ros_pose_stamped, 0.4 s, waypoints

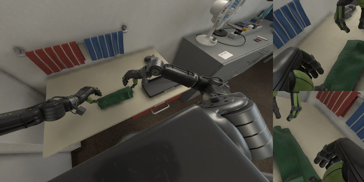R 420 -137 868, 2 28 -96, 76 62 20, 27, tips 15 26 124, 21 68 125, 4 68 125, -12 69 121, -27 71 109. L 418 62 867, 8 -32 -94, -76 59 -27, 20, tips 15 -29 124, 21 -64 125, 4 -64 125, -13 -65 122, -28 -67 109. Base. Head -26 57. Camera 84 -30 1347, 48 -23 -84, -44 -90 0
right_pose: {position: {x: 0.4200, y: -0.1365, z: 0.8680}, orientation: {x: -0.414, y: -0.899, z: -0.131, w: 0.048}}
right_gripper: {position: 0.0272}
right_thumb: {thumb_x: 0.0150, thumb_y: 0.0260, thumb_z: 0.1240}
right_index: {index_x: 0.0206, index_y: 0.0682, index_z: 0.1251}
right_middle: {middle_x: 0.0038, middle_y: 0.0680, middle_z: 0.1253}
right_ring: {ring_x: -0.0124, ring_y: 0.0685, ring_z: 0.1211}
right_little: {little_x: -0.0273, little_y: 0.0713, little_z: 0.1092}
left_pose: {position: {x: 0.4177, y: 0.0616, z: 0.8671}, orientation: {x: 0.420, y: -0.891, z: 0.166, w: 0.032}}
left_gripper: {position: 0.0197}
left_thumb: {thumb_x: 0.0147, thumb_y: -0.0294, thumb_z: 0.1245}
left_index: {index_x: 0.0209, index_y: -0.0643, index_z: 0.1252}
left_middle: {middle_x: 0.0038, middle_y: -0.0639, middle_z: 0.1249}
left_ring: {ring_x: -0.0125, ring_y: -0.0645, ring_z: 0.1215}
left_little: {little_x: -0.0275, little_y: -0.0668, little_z: 0.1093}
base: {forward: 0.0000, left: 0.0000, turn_left: 0.000}
head: {pan: -0.450, tilt: 1.001}

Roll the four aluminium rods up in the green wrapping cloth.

right_pose: {position: {x: 0.4273, y: -0.1219, z: 0.8554}, orientation: {x: -0.511, y: -0.847, z: -0.128, w: 0.068}}
right_thumb: {thumb_x: 0.0151, thumb_y: 0.0257, thumb_z: 0.1240}
right_index: {index_x: 0.0206, index_y: 0.0678, index_z: 0.1251}
right_middle: {middle_x: 0.0038, middle_y: 0.0677, middle_z: 0.1254}
right_ring: {ring_x: -0.0124, ring_y: 0.0684, ring_z: 0.1211}
right_little: {little_x: -0.0273, little_y: 0.0712, little_z: 0.1092}
left_pose: {position: {x: 0.4241, y: 0.0383, z: 0.8555}, orientation: {x: 0.533, y: -0.831, z: 0.155, w: 0.050}}
left_gripper: {position: 0.0196}
left_index: {index_x: 0.0209, index_y: -0.0645, index_z: 0.1252}
left_middle: {middle_x: 0.0038, middle_y: -0.0640, middle_z: 0.1249}
left_ring: {ring_x: -0.0125, ring_y: -0.0652, ring_z: 0.1215}
left_little: {little_x: -0.0274, little_y: -0.0674, little_z: 0.1093}
